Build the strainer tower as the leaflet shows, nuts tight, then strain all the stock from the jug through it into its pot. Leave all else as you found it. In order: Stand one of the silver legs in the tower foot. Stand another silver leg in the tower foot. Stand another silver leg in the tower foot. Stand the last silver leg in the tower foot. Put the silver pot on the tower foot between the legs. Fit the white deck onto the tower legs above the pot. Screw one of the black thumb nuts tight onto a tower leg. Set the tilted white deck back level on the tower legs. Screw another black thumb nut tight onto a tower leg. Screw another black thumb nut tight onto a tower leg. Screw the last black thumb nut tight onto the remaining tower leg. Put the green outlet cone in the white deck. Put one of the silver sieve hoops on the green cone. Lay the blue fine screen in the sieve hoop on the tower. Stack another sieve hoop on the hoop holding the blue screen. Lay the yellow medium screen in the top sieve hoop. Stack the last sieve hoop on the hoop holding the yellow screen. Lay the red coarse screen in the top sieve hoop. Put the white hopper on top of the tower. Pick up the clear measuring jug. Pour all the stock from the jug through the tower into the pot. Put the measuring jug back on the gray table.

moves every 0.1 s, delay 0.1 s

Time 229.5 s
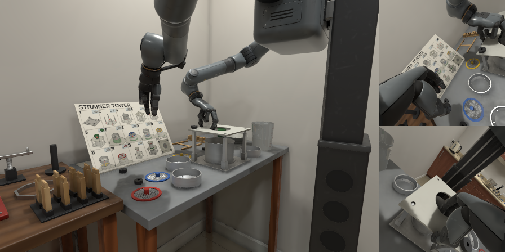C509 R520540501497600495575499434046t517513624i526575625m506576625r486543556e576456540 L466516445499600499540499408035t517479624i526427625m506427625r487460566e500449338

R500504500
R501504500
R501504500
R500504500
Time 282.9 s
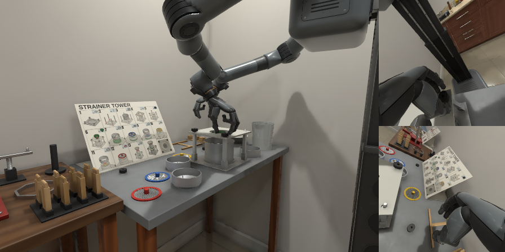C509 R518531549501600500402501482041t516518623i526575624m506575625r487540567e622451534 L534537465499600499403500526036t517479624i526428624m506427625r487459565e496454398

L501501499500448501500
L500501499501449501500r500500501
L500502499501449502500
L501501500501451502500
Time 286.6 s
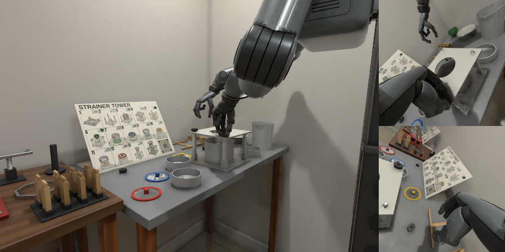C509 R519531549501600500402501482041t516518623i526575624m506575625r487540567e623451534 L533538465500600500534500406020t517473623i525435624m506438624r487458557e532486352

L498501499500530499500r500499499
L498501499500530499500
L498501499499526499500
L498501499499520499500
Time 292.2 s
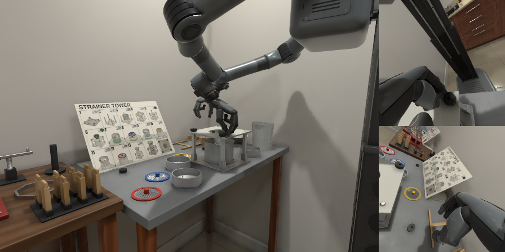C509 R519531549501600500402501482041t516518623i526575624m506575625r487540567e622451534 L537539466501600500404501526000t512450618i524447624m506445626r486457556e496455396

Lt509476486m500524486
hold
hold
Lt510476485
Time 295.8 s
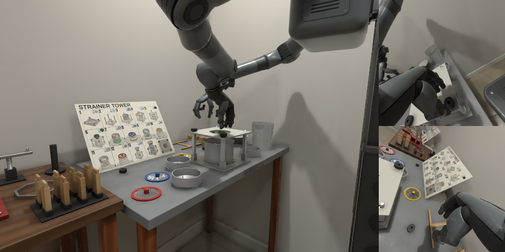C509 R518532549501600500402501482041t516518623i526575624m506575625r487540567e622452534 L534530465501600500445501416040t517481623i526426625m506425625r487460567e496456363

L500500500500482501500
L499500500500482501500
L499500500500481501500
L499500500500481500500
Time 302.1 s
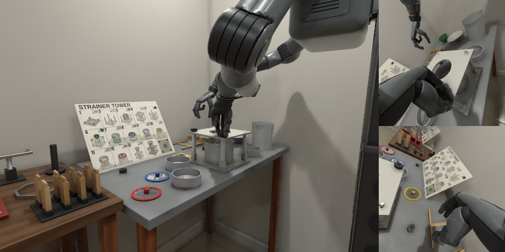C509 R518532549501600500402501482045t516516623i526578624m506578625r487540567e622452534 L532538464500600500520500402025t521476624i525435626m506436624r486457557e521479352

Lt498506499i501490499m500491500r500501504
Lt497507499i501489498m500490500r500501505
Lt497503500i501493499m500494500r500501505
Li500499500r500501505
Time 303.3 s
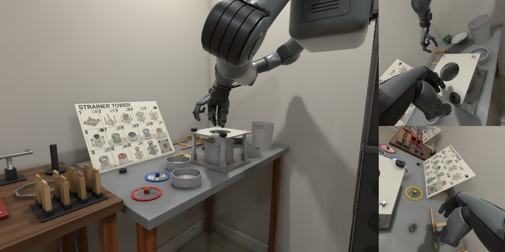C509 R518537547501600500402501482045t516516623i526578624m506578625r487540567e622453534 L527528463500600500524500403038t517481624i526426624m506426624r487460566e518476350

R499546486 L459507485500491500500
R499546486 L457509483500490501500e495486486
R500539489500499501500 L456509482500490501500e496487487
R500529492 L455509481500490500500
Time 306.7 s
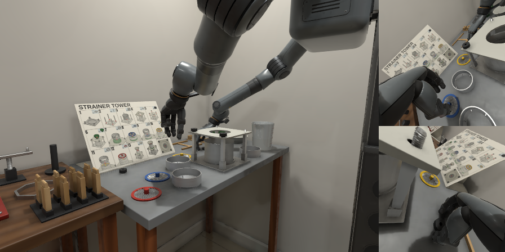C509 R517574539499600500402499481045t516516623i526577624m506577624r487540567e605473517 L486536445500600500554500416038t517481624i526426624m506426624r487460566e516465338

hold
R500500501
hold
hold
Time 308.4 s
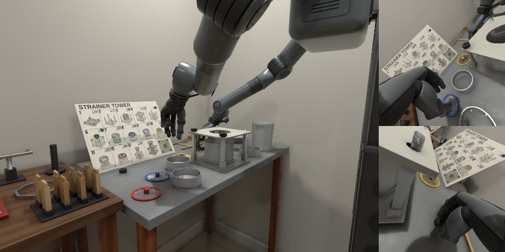C509 R517573539500600500402500481024t517527623i525568624m506568624r487540566e606472518 L486536445500600500554500416038t517481624i526426624m506426624r487460566e516466338

R500495501t501508498r500500497
R500486501t500506499i500496499m500497499r500500497
R500478500500498500500r500500497
R501473499500494500500r500500497
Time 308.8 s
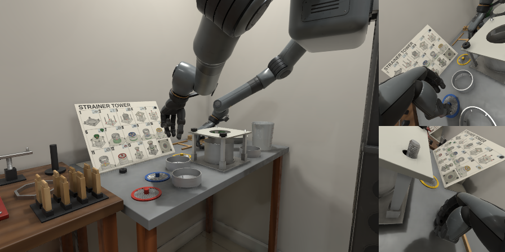C509 R517570539500600500402500481023t517528623i525568624m506567624r487540562e608471519 L486536445500600500554500416038t517481624i526426624m506426624r487460566e516466338

R500469498500490500500t501507498
R500466496500486499500t501508498r500501497
R500465493499483499500t501509498i500496499m500496499
R501465490499482500500t501510498i500495499m500495499
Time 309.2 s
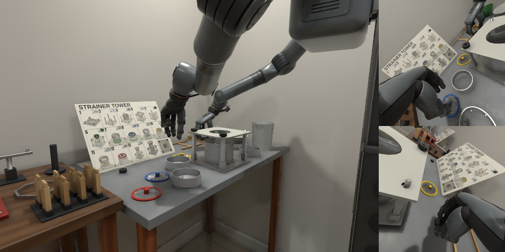C509 R518558538500600501406501467023t517528623i525567624m506567624r487541559e614465526 L486536445500600500554500416038t517481624i526426624m506426624r487460566e516466338

R502466487499481500500t501511498i500494499r500501499e505483511
R504467484499481500500t501511497m500494498r500502499e504483510
R505470482499482500500t501512497i499493498
R507472479499482499500
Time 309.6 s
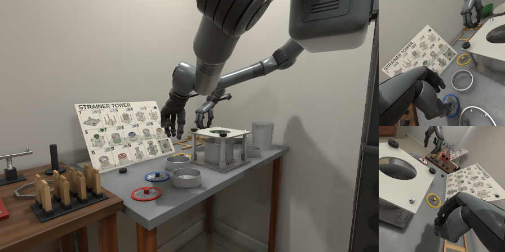C509 R519541532500600500420500440022t517529623i525567625m506567624r486543556e617457531 L486536445500600500554500416038t517481624i526426624m506426624r487460566e516465338

R508477478500483499500
R509481478500484500500
R509489481499487500500
R508497487499491499500
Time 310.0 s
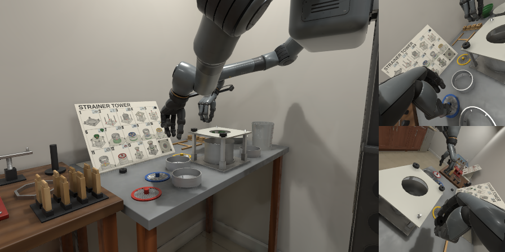C509 R523532523500600501436501423022t517529623i525567624m506566624r486543556e619454533 L486536445500600500554500416038t517481624i526426624m506426624r487460566e516465338

R505501492499494499500
hold
hold
hold
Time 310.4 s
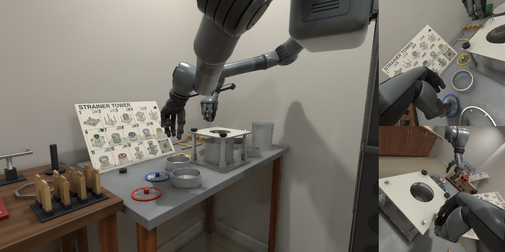C509 R525532519500600500444500417022t517529623i525567624m506566624r486543556e619454533 L486536445500600500554500416038t517481624i526426624m506426624r487460566e516465338

R500500500
hold
hold
R506501499
R511502497
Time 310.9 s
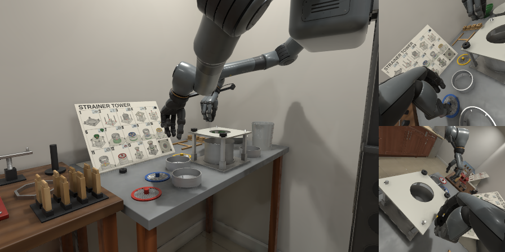C509 R525532519500600500444500417022t517529623i525567624m506566624r486543556e619454533 L486536445500600500554500416038t517481624i526426624m506426624r487460566e516465338

R513503496t502509498i500494499m500495499
R513503497t501507498i500495499m500496499
R512505497
R510506497t501508498
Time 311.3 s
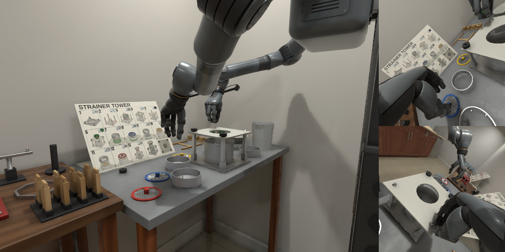C509 R531533518500600500444500417022t517528623i525567624m506566625r486543556e624454533 L486536445500600500554500416038t517481624i526426624m506426624r487460566e516465338

R507505498
hold
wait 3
R500501499
R500502499
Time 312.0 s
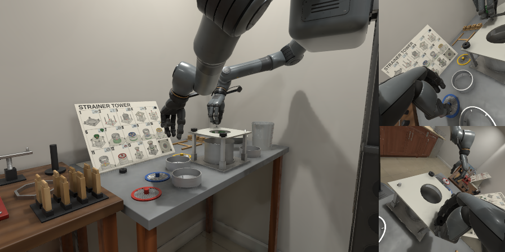C509 R533535517501600500444500417023t517528623i525567624m506566624r486543556e626454533 L486536445500600500554500416038t517481624i526426624m506426624r487460566e516465338

R499502499
R499502499
R499502499
R499502499
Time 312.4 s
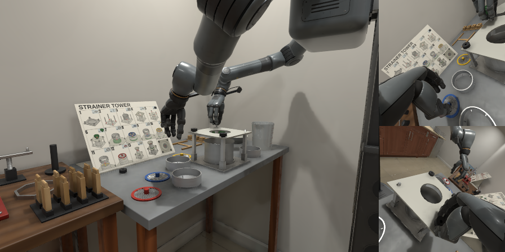C509 R533536517501600500444500417023t517528623i525567624m506566624r486543556e626455533 L486536445500600500554500416038t517481624i526426624m506426624r487460566e516465338

R499502500
R499502500
R500503500
R501504501
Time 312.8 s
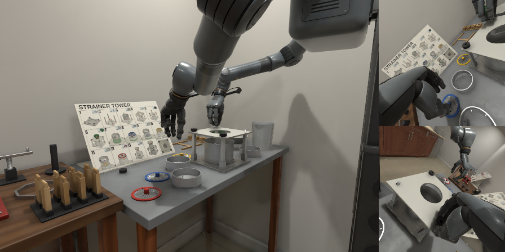C509 R532537517501600500444500417023t517528623i525567624m506566624r486543556e625455533 L486536445500600500554500416038t517481624i526426624m506426624r487460566e516465338

R501504500
R500504500
R500505500
R500500500t500510498m500496499
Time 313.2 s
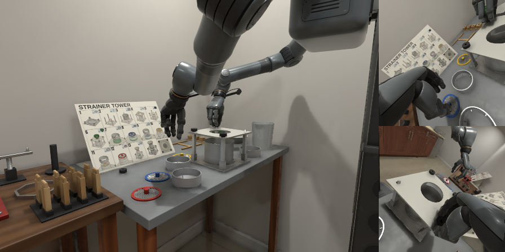C509 R532538517500600500444500417022t517528623i525567624m506566624r486543556e625456532 L486536445500600500554500416038t517481624i526426624m506426624r487460566e516465338

R501499500
hold
hold
hold
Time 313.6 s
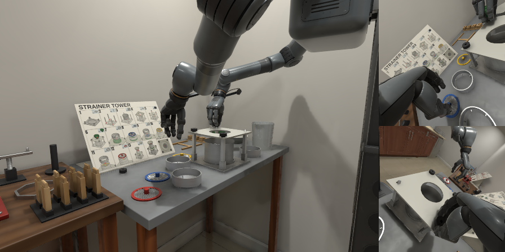C509 R532538517500600500444500417022t517528623i525567624m506566624r486543556e625456532 L486536445500600500554500416038t517481624i526426624m506426624r487460566e516465338

hold
Rt501509498
R500499499500501500500t500504499i500498499m500498499
Rt500499500i500501500m500501500
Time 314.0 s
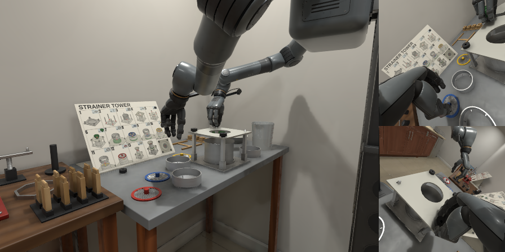C509 R532538517500600500444500417022t517528623i525567624m506566624r486543556e625456532 L486536445500600500554500416038t517481624i526426624m506426624r487460566e516465338

R501498499500499501500t500499500
R501498499500487501500t500498500i500502500m500502500
R500499499500472500500t500498500i500503500m500502500
R499499499500462500500t500495500i500505500m500505500
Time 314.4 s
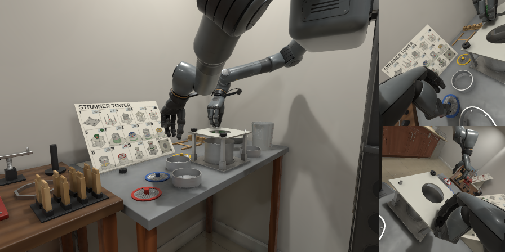C509 R533537517500600500450500414026t517526624i526569624m506568625r486543556e624456532 L486536445500600500554500416038t517481624i526426624m506426624r487460566e516465338

R499500499500456499500i500503500r500499505
R499500499499454499500
R499499499499454499500r500499505e456496488
R500498500500453500500r500499505
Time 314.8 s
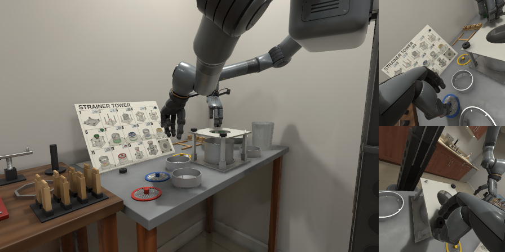C509 R532538516499600500510500400035t517522624i526573624m506573625r487542560e608457529 L486536445500600500554500416038t517481624i526426624m506426624r487460566e516465338

R500499500501453500500r500499505
R500499500501454499500r500499504
R500499500500455499500e475494488
R500500500500454499500r500499501
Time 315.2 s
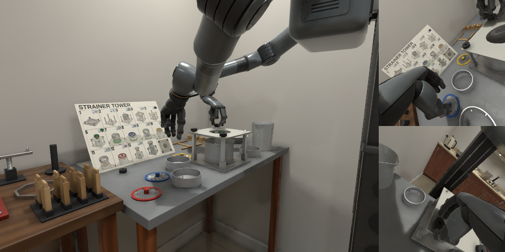C509 R532537516499600500572500430035t517521624i526573624m506573625r487541566e593455524 L486536445500600500554500416038t517481624i526426624m506426624r487460566e516465338

R499500500501455500500
R500500499501459500500
R500499500500465500500
R500500500500480500500
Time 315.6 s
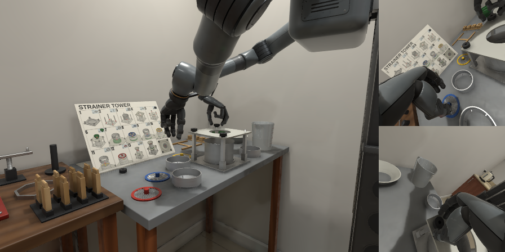C509 R532537516500600500600500490035t517521624i526573624m506573625r487540567e587453521 L486536445500600500554500416038t517481624i526426624m506426624r487460566e516465338

hold
R500500500
hold
Rt500503500i500498500m500497500
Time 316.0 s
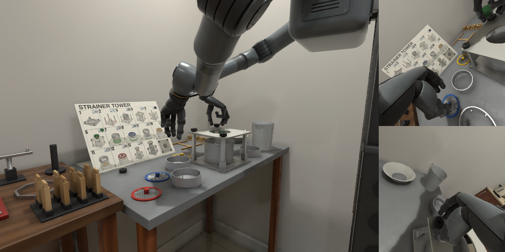C509 R532537516500600500600500508035t517521624i526573624m506573625r487540567e587453521 L486536445500600500554500416038t517481624i526426624m506426624r487460566e516465338

R498500502t500505500i500496500m500495500
R497501503500501500500m500495500
R498501502500502500500t500504500i500496500m500495500
R499501501500505500500t500504500i500496500m500496500
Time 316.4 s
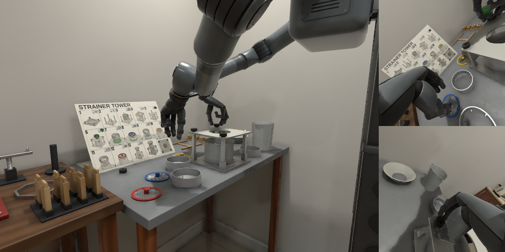C509 R532537517500600500600500507028t517525624i526569624m506569625r487540567e586453521 L486536445500600500554500416038t517481624i526426624m506426624r487460566e516465338

R500500500500518500500i500496500m500500499
R500500499500533500500t501503499i500499500m500498499
R500501500500543500500t501509497i500497499m500495498r500500498
R500501500500548500500t502511497i500495499m500493498r500500497
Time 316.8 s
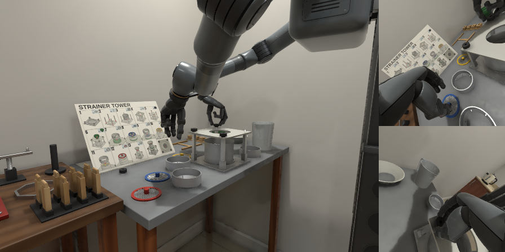C509 R531537517500600500598500480024t516527624i525567625m506568624r487540567e586454520 L486536445500600500554500416038t517481624i526426624m506426624r487460566e516465338

R500501500500550500500
R501501500500550500500t501513497i499492498m500492498r500500497
R501501500501551500500t501511497i499493498m500493498r500500497
R500501500501550500500t501514497i499493498m500493498
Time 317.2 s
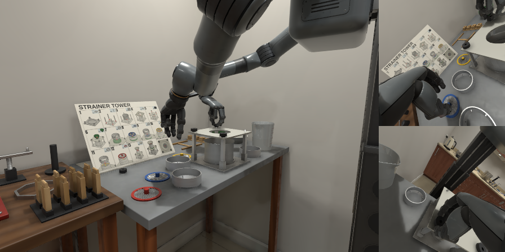C509 R531538517500600500558500418022t517528623i525567625m506566624r487540563e594457523 L486536445500600500554500416038t517481624i526426624m506426624r487460566e516465338

R500501500501549501500t502516495i499492498m500492497r500500497
R500502500501550501500
R500502500501551501500r500501497
R500501501501551500500
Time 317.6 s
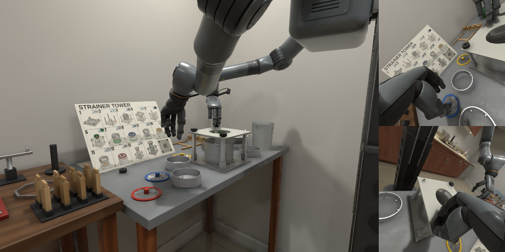C509 R532537517501600501486501401021t517528623i525567624m506565624r487540560e613461528 L486536445500600500554500416038t517481624i526426624m506426624r487460566e516465338

R500501501501548500500r500501498
R500502501501544501500
R500501500501532501500
R499501500501514501500t501516496r500501499
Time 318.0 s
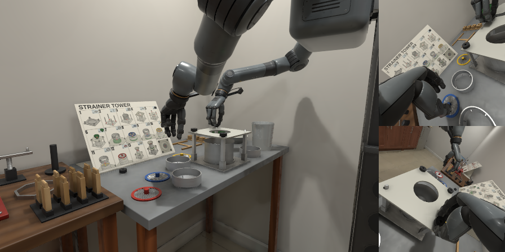C509 R532537517501600500423501436021t517528623i525567624m506565624r487541557e632462529 L486536445500600500554500416038t517481624i526426624m506426624r487460566e516465338

Rt500513496i500493498m500494498
Rt500512497i500494499m500495499r500501499
Rt501514496i500494498m500494498
R499500500500500500500t501515496i500493498
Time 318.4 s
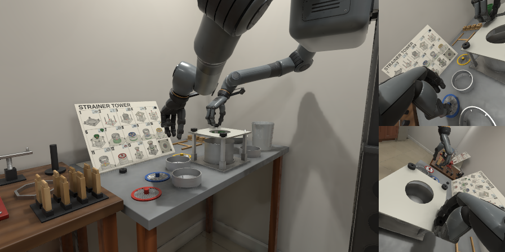C509 R532537517501600500416500446022t517528623i525567624m506565624r486542556e635462528 L486536445500600500554500416038t517481624i526426624m506426624r487460566e516465338

hold
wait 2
R499501501t501509498i500496499m500496499
R499501502501500500500t500502500i500499500m500499500
Rt500499500i500501500m500501500
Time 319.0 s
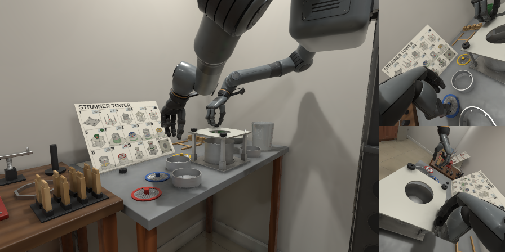C509 R532537517501600499415500447022t517528623i525566624m506565624r486543556e635462528 L486536445500600500554500416038t517481624i526426624m506426624r487460566e516465338

R499501502501498501500t500499500i500502500m500502500
R499502502501485500500t500498500i500502500m500502500
R499501501500469500500t500498500i500502500m500503500
R499500500499457500500t500496500i500503500m500504500
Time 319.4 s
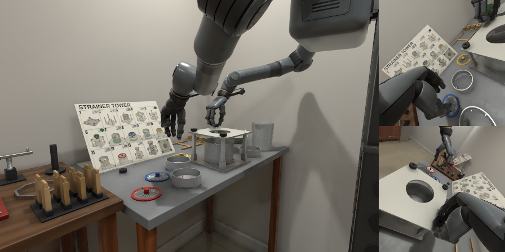C509 R531538517500600501420500440026t517526623i526569624m506567624r486543556e634462529 L486536445500600500554500416038t517481624i526426624m506426624r487460566e516465338

R499500498499452499500t500497500i500503500
R499499498499449499500
R500499498499448500500m500502500r500500501
R500498498499448500500t500499500i500499500r500499505
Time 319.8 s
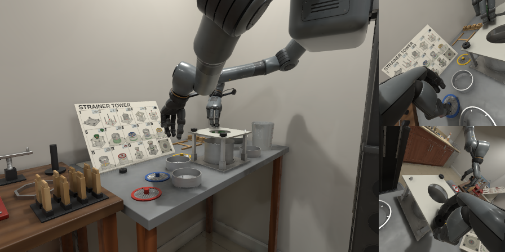C509 R531538518500600500476500403033t517522623i526572624m506571624r486543556e616461529 L486536445500600500554500416038t517481624i526426624m506426624r487460566e516465338

R501499499500448499500i500499500r500500506
R500499499500449499500t500499500r500499505
R500499499500450499500i500501500r500499505
R500499500500454499500r500499504e472492488
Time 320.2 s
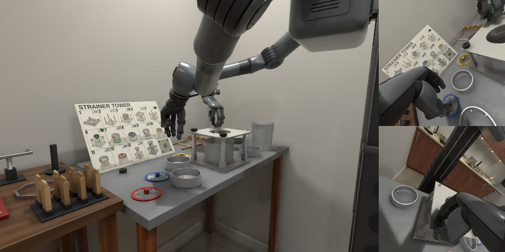C509 R531538517499600499558500418034t517522623i526572624m506572624r487542562e594458522 L486536445500600500554500416038t517481624i526426624m506426624r487460566e516465338

R500499500501462499500r500499504
R500499500501477499500
hold
R501500500500499500500
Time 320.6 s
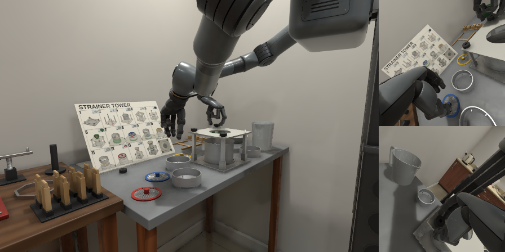C509 R531537517500600500588500452035t517521623i526573624m506572624r487540567e588457520 L486536445500600500554500416038t517481624i526426624m506426624r487460566e516465338

hold
hold
Rt500502500i500498500m500498500
R501501500t500505500i500496500m500495500
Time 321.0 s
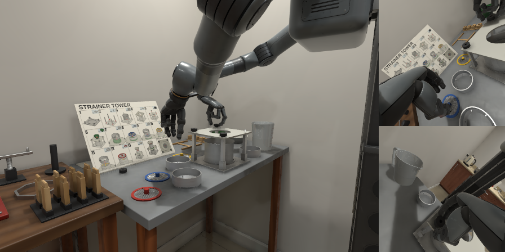C509 R531538518500600500588500452035t517521623i526573624m506572624r487540567e589457520 L486536445500600500554500416038t517481624i526426624m506426624r487460566e516465338

R502501500500501500500
R502501500500502500500t500504500i500496500m500495500
R501501500500505500500t500503500i500496500m500496500
R501500500500517500500t500501500i500496500m500500501
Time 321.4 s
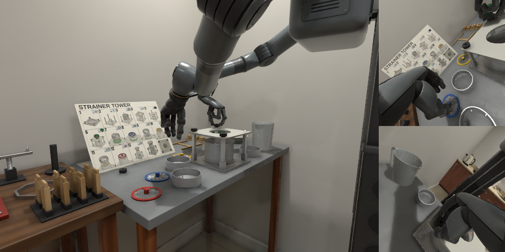C509 R532538517500600500587500450025t517526623i525568624m506567625r487540567e589457520 L486536445500600500554500416038t517481624i526426624m506426624r487460566e516465338

R501500500501532500500t501503499i500499500m500499499
R501501501501542500500t501510498i500497499m500495498r500500498
R500501501500547500500t502512497i500496499m500493497r500500497
R500501501500550501500t502512497i500495499
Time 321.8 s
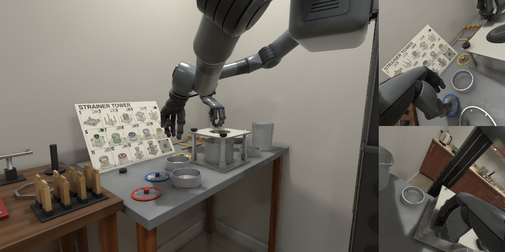C509 R532538517500600501551501414023t516528623i525567624m506567624r487540566e595459523 L486536445500600500554500416038t517481624i526426624m506426624r487460566e516465338

R500501501500550501500t502513496i500494498m500493497r500500497
R501501501501550500500t501514496i499493498m500492497r500500497
R501501501501550500500t501515496i499492498
R501501501501550501500r500500497
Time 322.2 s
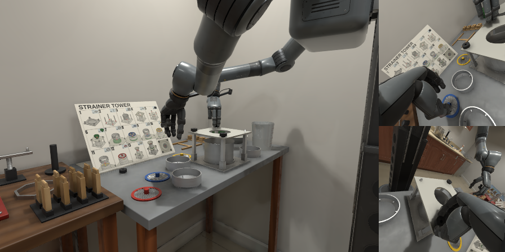C509 R532538517501600501478501402022t517529623i525567624m506566624r487540562e613463527 L486536445500600500554500416038t517481624i526426624m506426624r487460566e516465338

R500502501501551501500
R500502501501550501500
R501502501502550500500r500501497
R500502501502550500500
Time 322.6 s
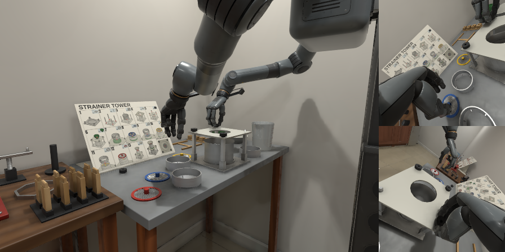C509 R532538517502600500417501445022t517529623i525567624m506566624r487540559e633465527 L486536445500600500554500416038t517481624i526426624m506426624r487460566e516465338

R500502500501550501500
R500502500501551501500
R500503500502551500500r500502499
R501503500502550500500
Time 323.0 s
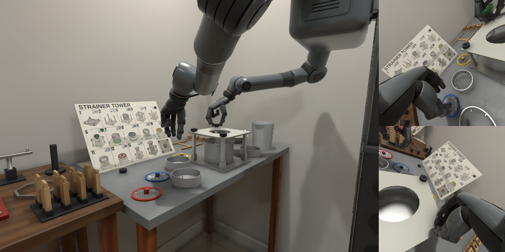C509 R532537517501600498401501517022t517528623i525567624m506566624r487541557e645476515 L486536445500600500554500416038t517481624i526426624m506426624r487460566e516465338

R501503500502551500500
R501502500502551499500
R501502499502550499500
R501502499501545499500
